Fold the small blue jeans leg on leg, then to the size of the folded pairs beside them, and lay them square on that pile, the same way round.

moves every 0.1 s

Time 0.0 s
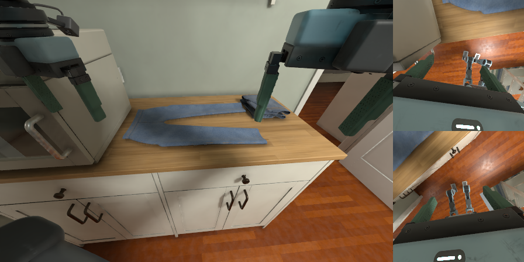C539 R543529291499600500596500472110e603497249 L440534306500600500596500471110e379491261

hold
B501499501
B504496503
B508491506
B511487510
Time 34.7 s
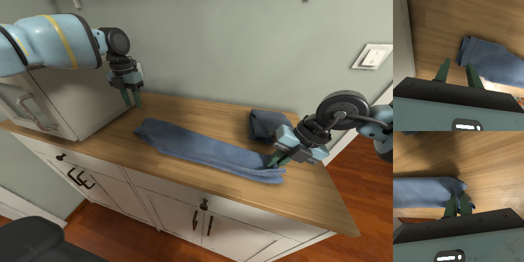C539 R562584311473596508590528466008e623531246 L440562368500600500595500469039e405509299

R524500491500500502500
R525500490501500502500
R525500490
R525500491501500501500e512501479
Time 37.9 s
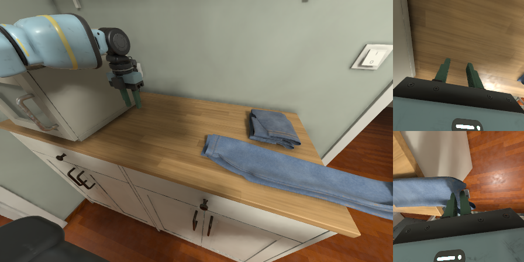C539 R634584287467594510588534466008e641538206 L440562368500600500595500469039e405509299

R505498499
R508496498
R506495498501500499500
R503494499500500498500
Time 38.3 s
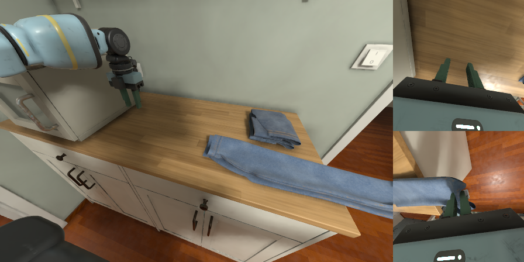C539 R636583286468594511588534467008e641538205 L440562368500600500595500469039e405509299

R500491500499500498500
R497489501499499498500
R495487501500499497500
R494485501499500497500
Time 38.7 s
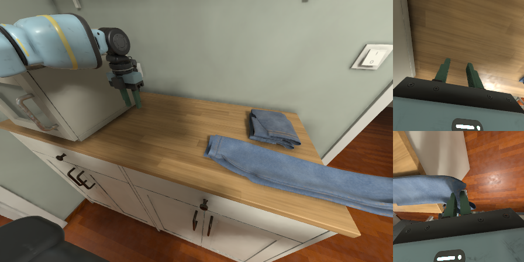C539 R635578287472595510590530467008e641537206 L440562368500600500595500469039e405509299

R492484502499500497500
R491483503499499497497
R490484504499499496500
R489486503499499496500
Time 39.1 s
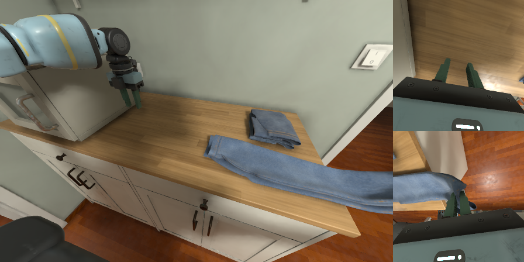C539 R631571288477597508591525467008e640534209 L440562368500600500595500469039e405509299

R488488504498500494500
R488489504498500493500
R487489504497499492500e496488511
R485489504497499491500
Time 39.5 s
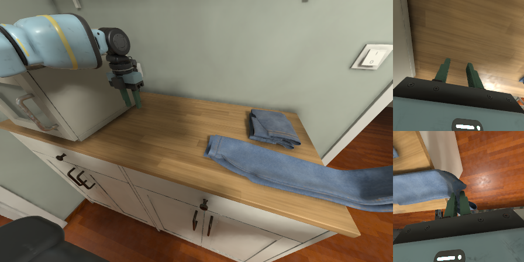C539 R626566290487599504594513467008e639530213 L440562368500600500595500469039e405509299

R483490505497500491500
R482491506497500491500
R482492506497499491500
R482494506497499491500
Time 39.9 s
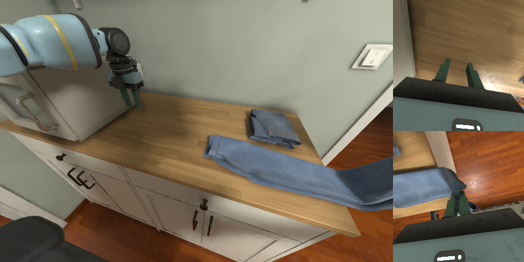C539 R618563292501600500595499468007e637526219 L440562368500600500595500469039e405509299

R482495505497500491500
R482497505497500491500
R482500506497499490500
R482503506497499490500
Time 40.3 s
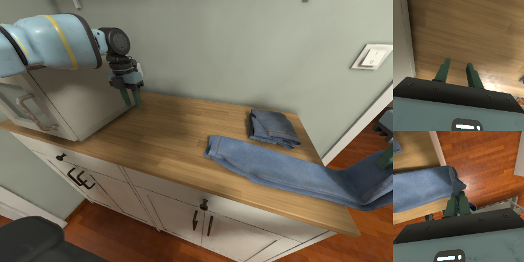C539 R610562295516599496594484469007e633523228 L440562368500600500595500469039e405509299

R482505506496499490500e487489520
R483507506496500490500e485486520
R483508506497500490500e484486520
R483509505497499490500e484489520
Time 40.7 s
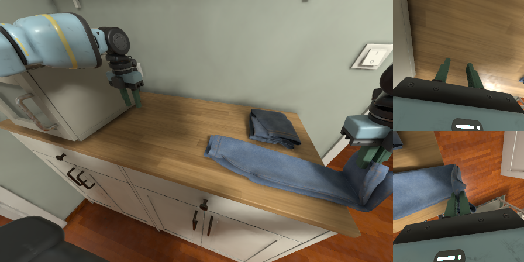C539 R603565297530595491590468470007e627517236 L440562368500600500595500469039e405509299

R484510505497499490500
R485510505497500490500e482491520
R487510504497500491500e481490519
R487509504497500491500e482493518
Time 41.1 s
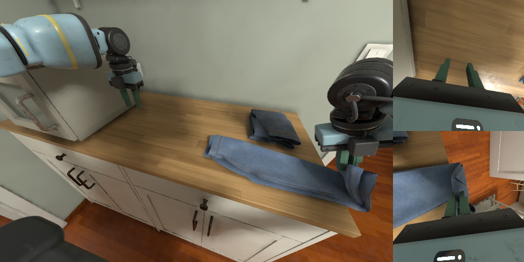C539 R597569299544589486585454473007e619513244 L440562368500600500595500469039e405509299

R489510503497500492500e483497518
R490511503497500492500e482495516
R490512503498500493500e481493515
R491512503498500493500e482496515
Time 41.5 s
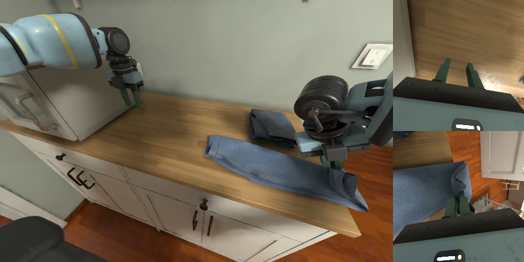C539 R592574301554583483579444475007e611511251 L440562368500600500595500469039e405509299

R492511503498500493500
R493512502498500494500
R493512502498500494500
R494512502498500494500
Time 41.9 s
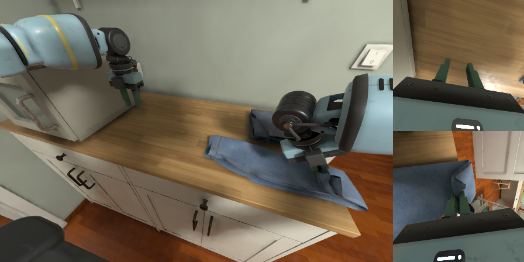C539 R589579302561576480573436477007e605513257 L440562368500600500595500469039e405509299

R494511502498500495500
R495510502499500496500
R496510501499500496500e489502508
R498508501499500496500e488499507
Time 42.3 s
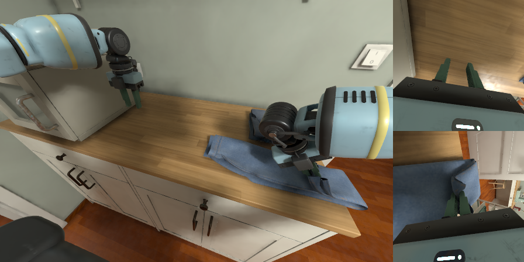C539 R587583302566572479568430478007e600515262 L440562368500600500595500469039e404509299

R498504501e492498504
hold
hold
hold
R500500500500500500533
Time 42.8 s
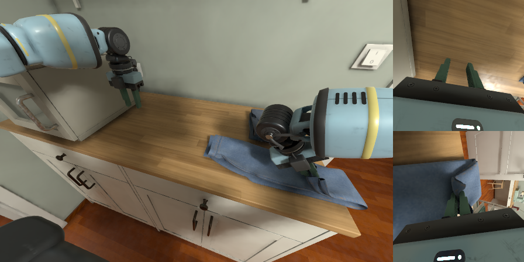C539 R587584302567571479568430478007e598514263 L440562368500600500595500469039e405509299

hold
hold
hold
hold
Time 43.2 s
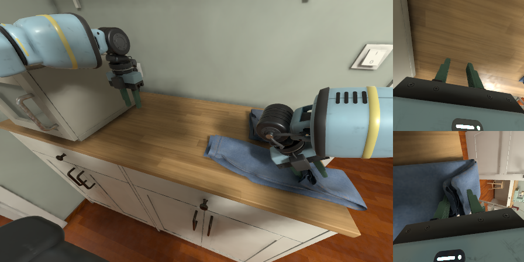C539 R587583302567571479567429478039e598514263 L440562368500600500595500469039e405509299

R499501500
R499500500
R499499500
R499499500
R499498500
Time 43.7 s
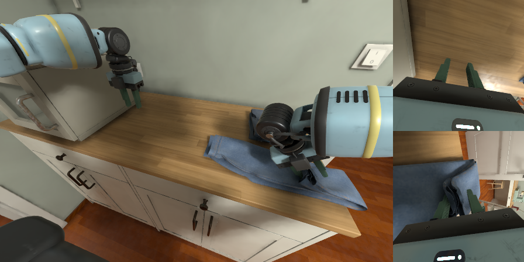C539 R587583302567571479567429478040e598514263 L440562368500600500595500469039e405509299

R499497500
R498495501
R497493501
R495491502
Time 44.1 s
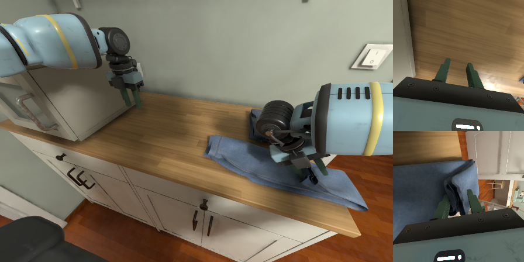C539 R586581302567571479568430478040e598513262 L440562368500600500595500469039e405509299

R493490503
R490488503
R489488503
R488489504e485489503
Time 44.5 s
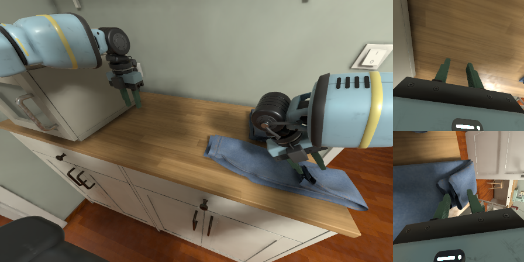C539 R582576304567571479568430478040e595511263 L440562368500600500595500469039e405509299

R487490504e482486502
R484491506501500503500e486489501
R482493508502500507500
R480492510502500509500
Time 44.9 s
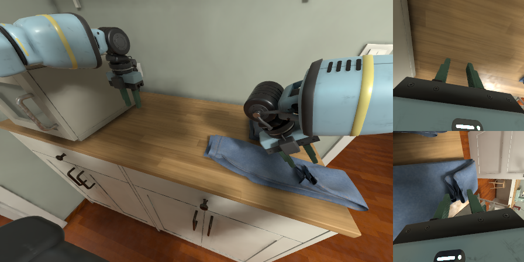C539 R576572306564574480571433477040e589507264 L440562368500600500595500469039e405509299

R477493512502500509500
R474494515503500509500
R472495516503499509500
R472495516503499509500
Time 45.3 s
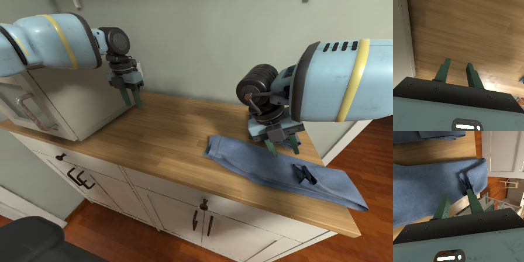C539 R565569313553583483579444475040e585507266 L440562368500600500595500469039e405509299

R472496516503500509500
R473497516503500509500
R473499515503500509500e485502506
R474500514502500508500
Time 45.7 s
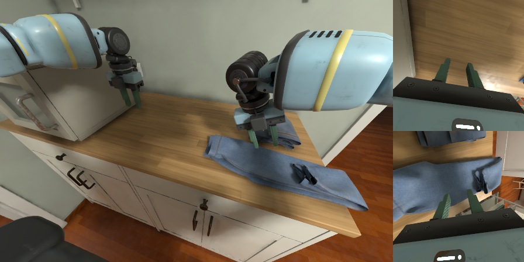C539 R553568319541590487586456473040e579509268 L440562368500600500595500469039e405509299

R475501513502500507500
R476502512502500507500
R476501512503500507500
R476500512503500507500
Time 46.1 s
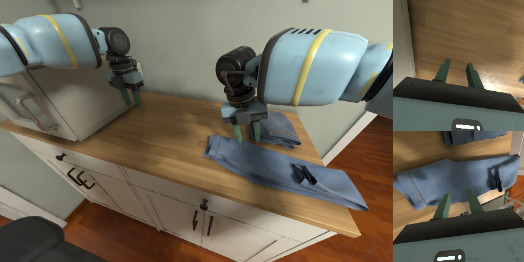C539 R542568325532594489590466472040e573512271 L440562368500600500595500469039e405509299

R476501512503500507500
R476501512502500507500
R476501512502499507500
R476502511503500507500
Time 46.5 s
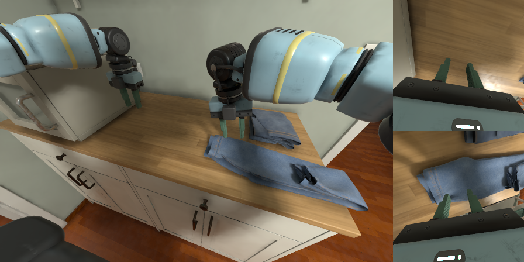C539 R532569330522597493593477471040e566515273 L440562368500600500595500469039e405509299

R476501511503500507500
R476501511502500507500
R477501511502500507500e486511504
R486501506e493510503
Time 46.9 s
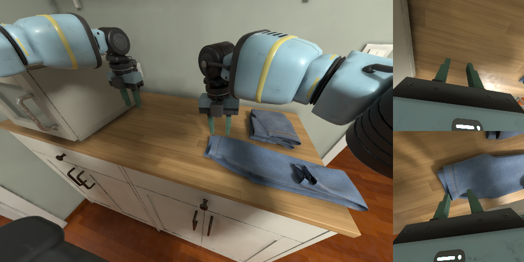C539 R522569335512599496595488470040e560518275 L440562368500600500595500469039e405509299

R496501502501500502500e499503502
hold
R501499500
R502499499500499500495
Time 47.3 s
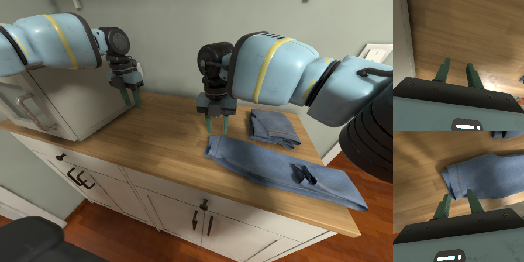C539 R520569335510599497595489470040e560519275 L440562368500600500595500469039e404509299

R515498493501499498500
R530496487501498497495
R538495485502498497495
R538496484502498496500
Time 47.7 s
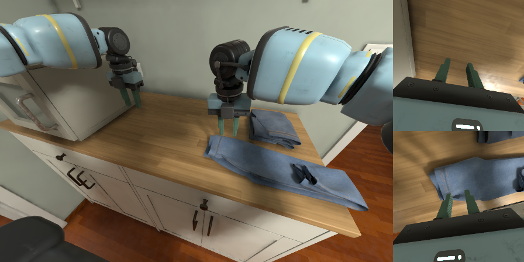C539 R531568331513599499595487472030e573515273 L440562368500600500595500469039e404509299

R536497484502498496495
R535497485501498496500
R534497485501498496495
R534498485501497496500
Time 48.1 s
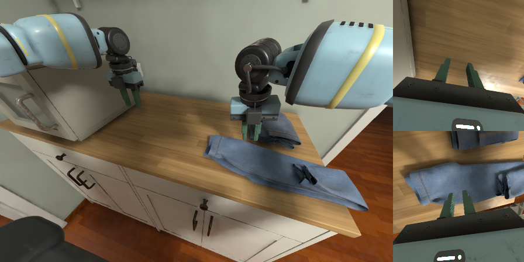C539 R546567324519598502595482475020e588512267 L440562368500600500595500469039e405509299

R533499486502497497495
R532499486502498497500e526493483
R531499486501498496495
R529499486501498496500
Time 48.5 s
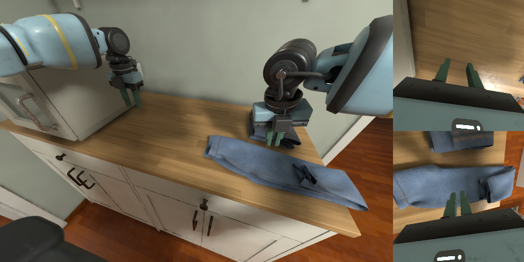C539 R560566318524597506595478478010e600510260 L440562368500600500595500469039e405509299

R529499487502498496497
R529500487502498496500
R529501486501498497500
R530502486501498497500
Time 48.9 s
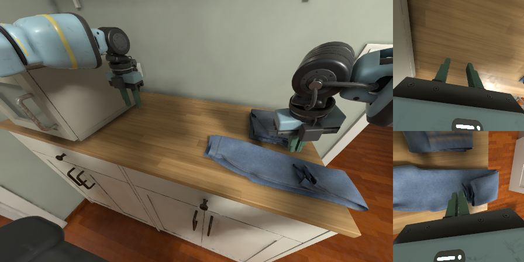C539 R573566312529595509594473480004e610510252 L440562368500600500595500469039e405509299

R531505486502498496500e521500479
R531507485502499496500
R528508486502499496500
R525510488502498496500
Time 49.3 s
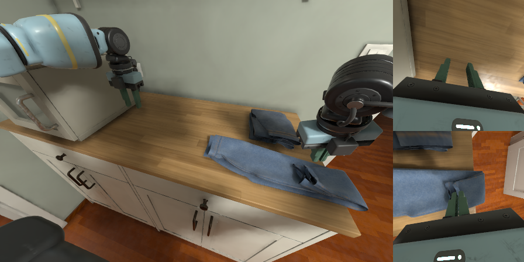C539 R585569306534593513593469482004e619511243 L440562368500600500595500469039e405509299

R519511491501498497500
R513511493501499497500
R505511496
R501513498
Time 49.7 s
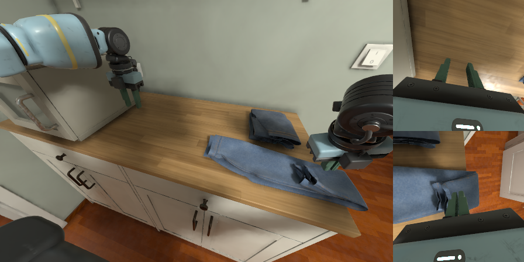C539 R591574303537592515592465483004e623514239 L440562368500600500595500469039e405509299

R499515499
R499516499
R498515499
R498514499
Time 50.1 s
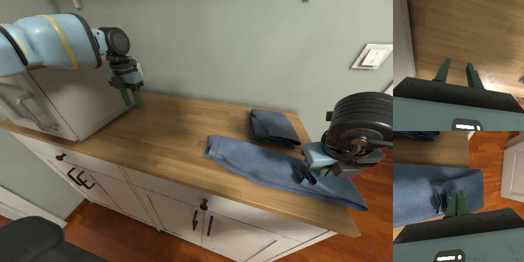C539 R591580302537592515592465483004e624517240 L440562368500600500595500469039e405509299

R498512499e498501503
R497509499
R496504498
R494503497
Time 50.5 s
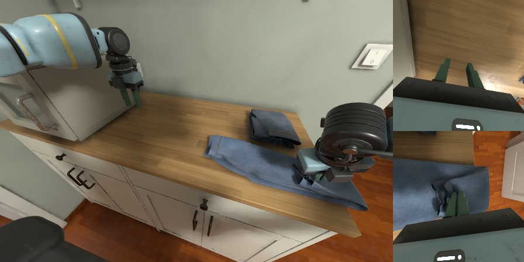C539 R590584301537592515592465483004e623517241 L440562368500600500595500469039e405509299

R492502496
R490501495
R488501495
R488501495
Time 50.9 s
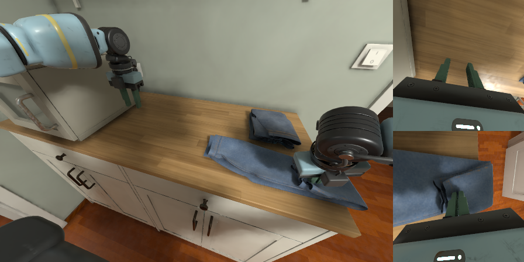C539 R586585300537591515592465483004e622517243 L440562368500600500595500469039e405509299

R488501494
R489501494
R489501495
R489501495
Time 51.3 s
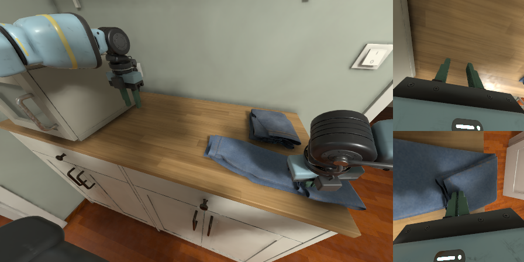C539 R581585297537591515592465483004e620516245 L440562368500600500595500469039e405509299

R489501495
R489501495
R489501495
R490502496
